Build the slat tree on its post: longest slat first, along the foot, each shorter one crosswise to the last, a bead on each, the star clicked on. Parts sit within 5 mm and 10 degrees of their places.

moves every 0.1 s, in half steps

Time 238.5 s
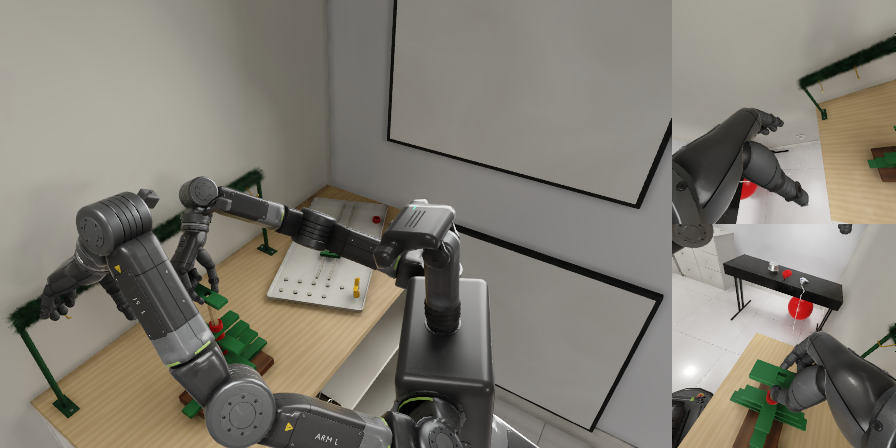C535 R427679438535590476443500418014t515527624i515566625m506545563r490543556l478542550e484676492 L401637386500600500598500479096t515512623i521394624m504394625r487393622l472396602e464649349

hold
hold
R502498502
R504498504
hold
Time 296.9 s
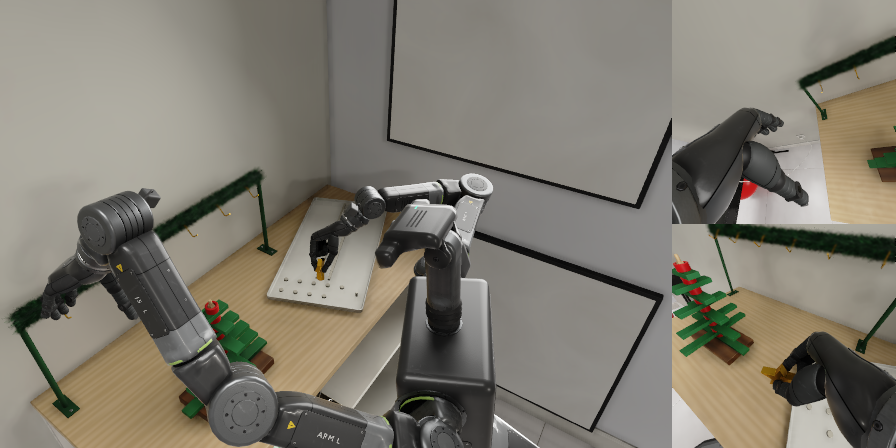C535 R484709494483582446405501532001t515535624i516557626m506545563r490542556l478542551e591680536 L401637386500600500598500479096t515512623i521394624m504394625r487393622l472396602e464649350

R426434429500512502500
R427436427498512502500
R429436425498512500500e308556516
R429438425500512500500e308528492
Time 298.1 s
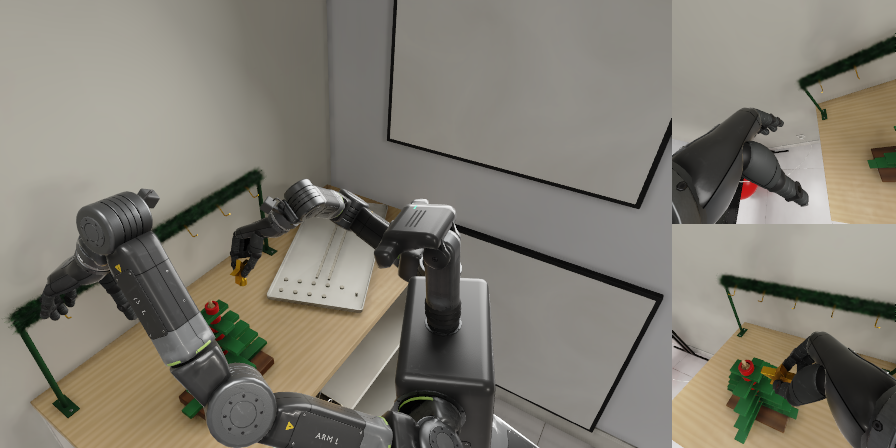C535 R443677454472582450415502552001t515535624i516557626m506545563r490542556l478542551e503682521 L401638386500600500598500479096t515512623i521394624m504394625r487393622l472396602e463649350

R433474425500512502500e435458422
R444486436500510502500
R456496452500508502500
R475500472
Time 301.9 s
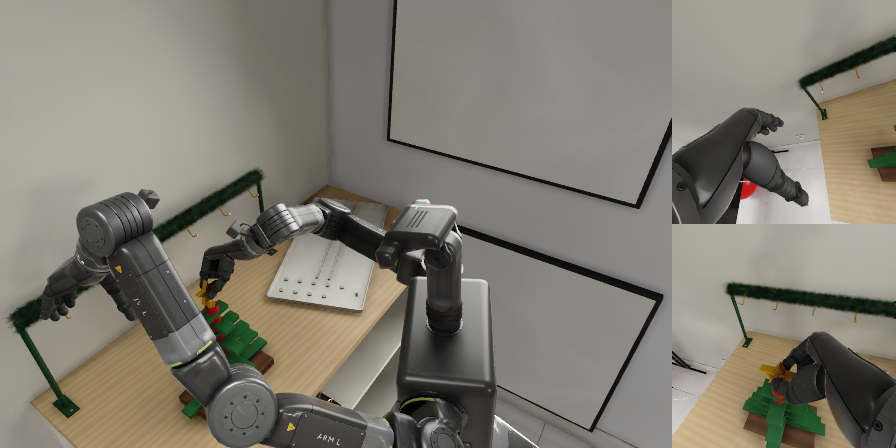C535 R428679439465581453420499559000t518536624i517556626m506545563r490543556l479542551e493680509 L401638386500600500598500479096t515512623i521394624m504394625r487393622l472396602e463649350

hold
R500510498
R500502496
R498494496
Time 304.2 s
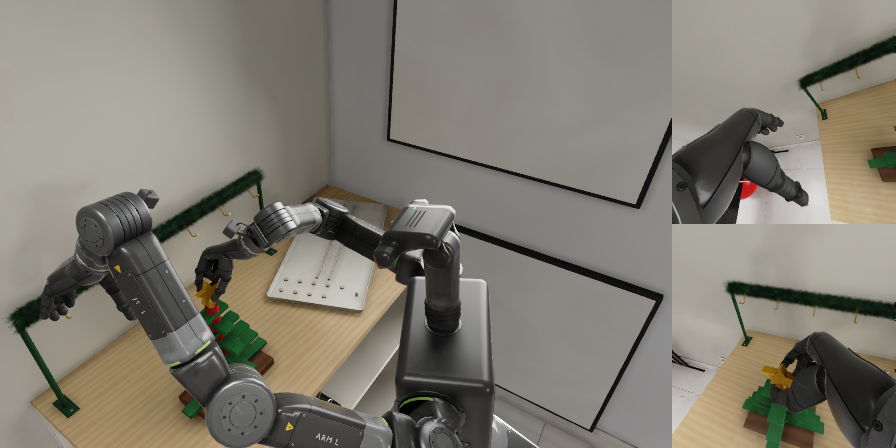C535 R427678438466582454420500560018t515524625i515571625m507543573r490539564l479538558e492679508 L401638386500600500598500479096t515512623i521394624m504394625r487393622l472396602e464649350

Rr500500502
Rr500501501
Rr500501501l500501501
hold
hold
hold
R504498500
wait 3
R509476507500502500500
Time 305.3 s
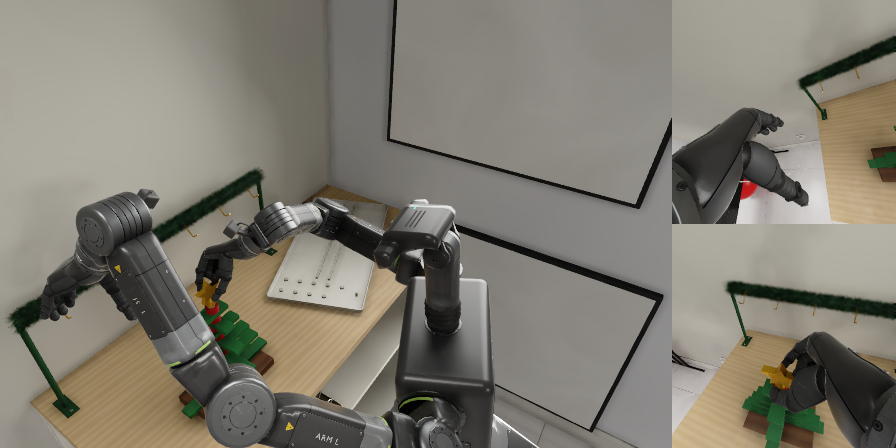C535 R428678438466582454420500560018t515524625i515571625m507543574r490540566l478539560e492679508 L401638386500600500598500479096t515512623i521394624m504394625r487393622l472396602e464649350

R515452515502504498500
R520422526502506498500
R521412536504508496500t500497500i500502500e518436502
R517414552506514497500t500492500i500508500e533422509
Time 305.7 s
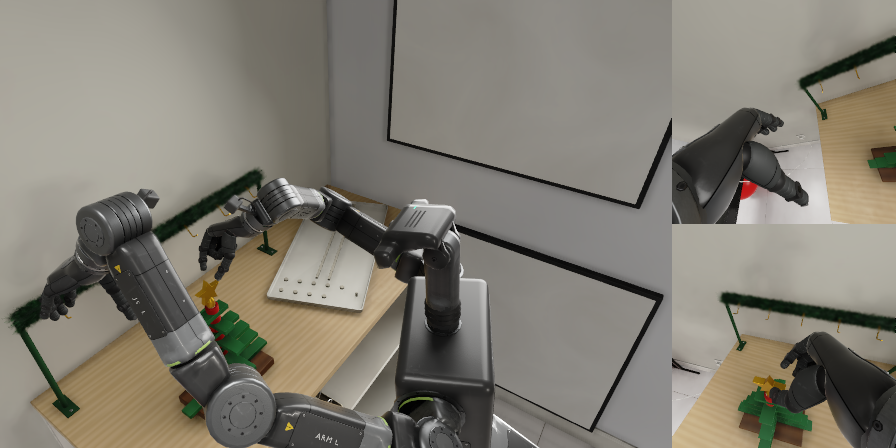C535 R431664444466584457422500563020t515522625i515572626m507543574r490540566l478539560e493671507 L401637386500600500598500479096t515512623i521394624m504394625r487393622l472396602e464649350

R509426571507518495500t500487500i500513500e544420518
R504446587507524495500t500487500i500512500e550430523
R499460596507526493500e546448522
R499474600509530493500e546456522
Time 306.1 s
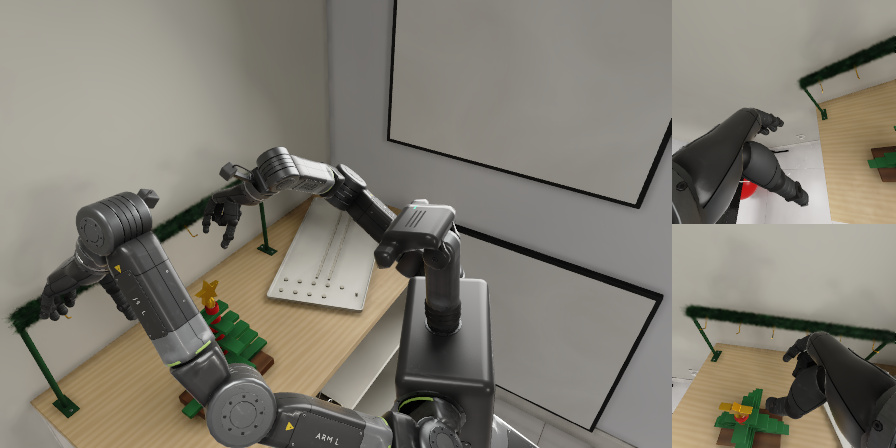C535 R431654461464587467433501575040t515509625i515585626m506543574r490540566l478539560e502657512 L401637386500600500598500479096t515512623i521394624m504394625r487393622l472396602e464649350

R499484600507532493500e544462520
R501490595507532493500e541466516
R502492583505530492500e529478511
R504496565505524494500e522482506
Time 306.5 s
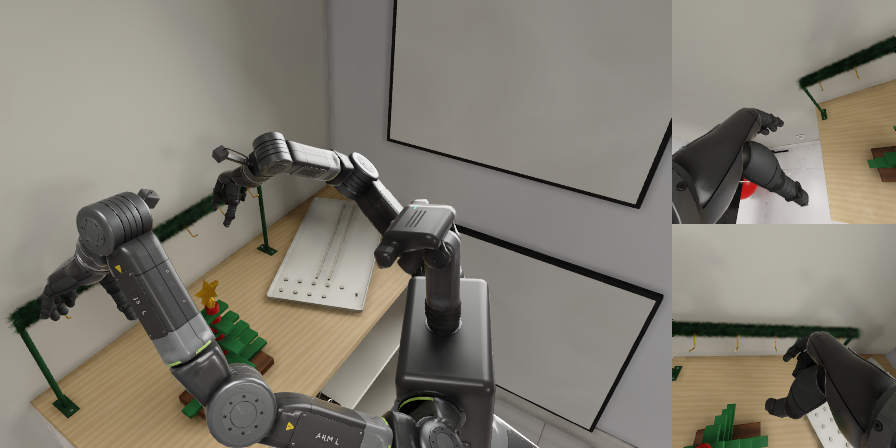C535 R431653479463590478450501587041t515508625i515585626m506543574r490540566l478539560e510651515 L401637386500600500598500479096t515512623i521394624m504394625r487393622l472396602e463649350

R502496546504516496500e520482504
R502498524502508498500
hold
hold
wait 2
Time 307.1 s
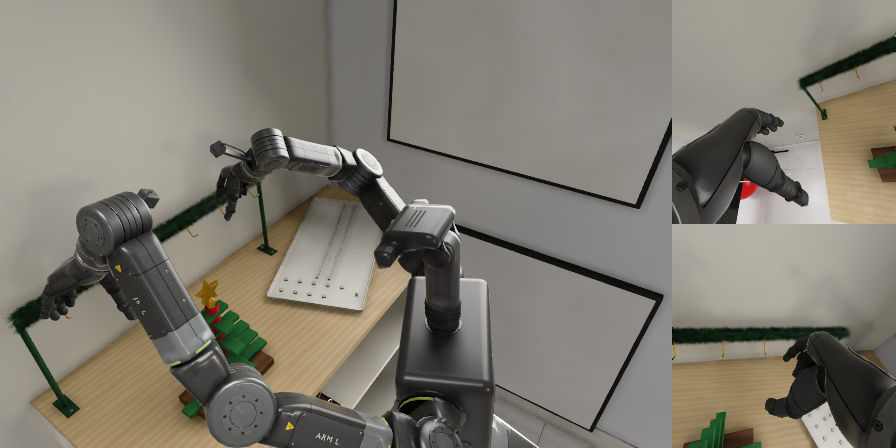C535 R431653484463591481455500589041t515508625i515585626m506543574r490540566l478539560e513649515 L401638386500600500598500479096t515512623i521394624m504394625r487393622l472396602e463649350

hold
hold
R502496496
hold
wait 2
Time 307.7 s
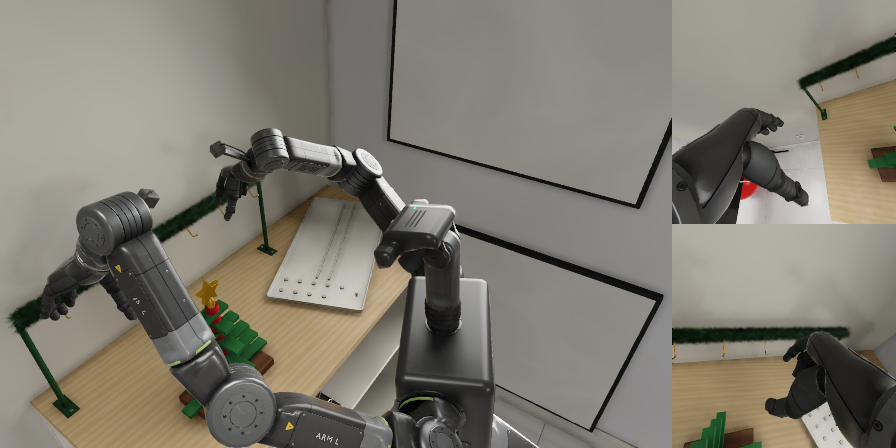C535 R431653484463591481454500589041t515508625i515585626m506543574r490540566l478539560e512649515 L401637386500600500598500479096t515512623i521394624m504394625r487393622l472396602e464649350

hold
hold
hold
hold
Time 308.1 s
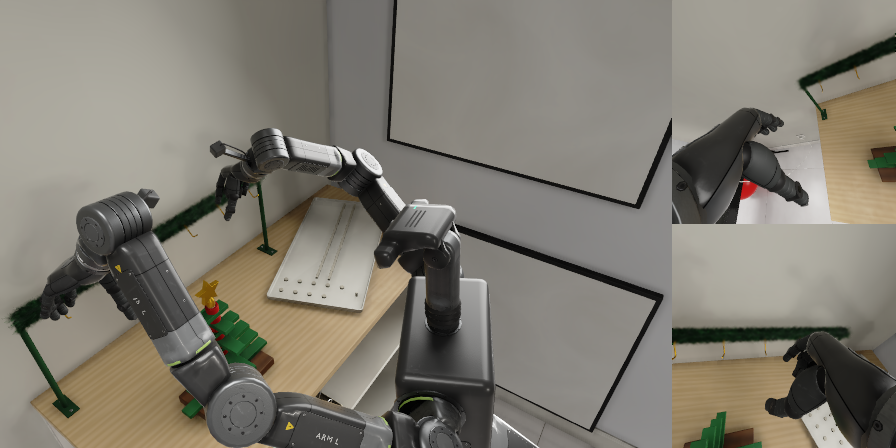C535 R431653484463591481454500589041t515508625i515585626m506543574r490540566l478539560e512649515 L401637386500600500598500479096t515512623i521394624m504394625r487393622l472396602e463649350

hold
hold
hold
hold
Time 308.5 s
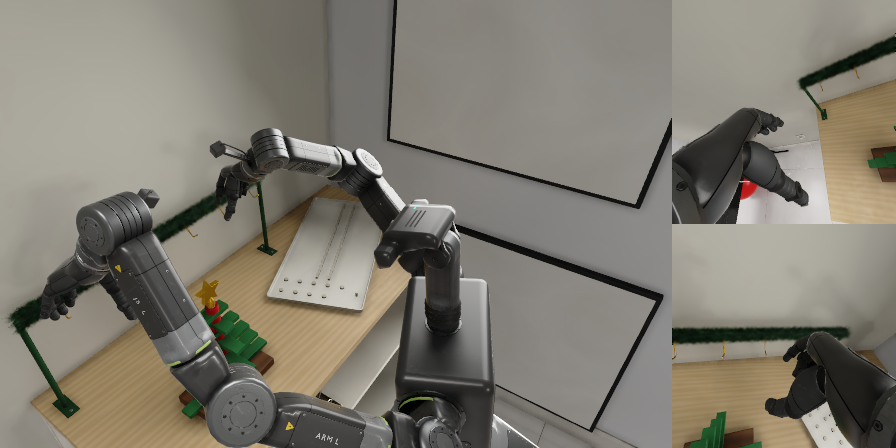C535 R431653484463591481454500589041t515508625i515585626m506543574r490540566l478539560e512649515 L401637386500600500598500479096t515512623i521394624m504394625r487393622l472396602e463649350

done
